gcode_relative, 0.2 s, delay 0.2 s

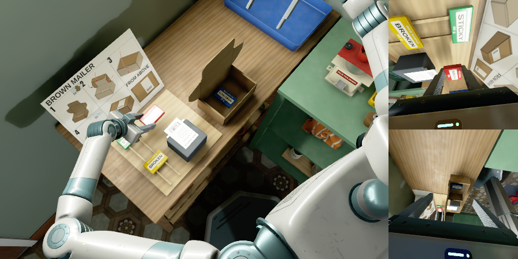R 672 -396 1152, -12 56 -82, -98 -20 0, 128. L 659 165 964, 14 -60 -79, 97 23 0, 54. Base. Camera 187 300 2069, 28 -22 -93, -60 -80 1

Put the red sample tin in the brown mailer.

T1 G91 G1 X0.2 Y-0.4 Z-0.3
T2 G91 G1 X-39.5 Y-20.7 Z0.6 A-0.2 B-0.3 C0.5 S42.9
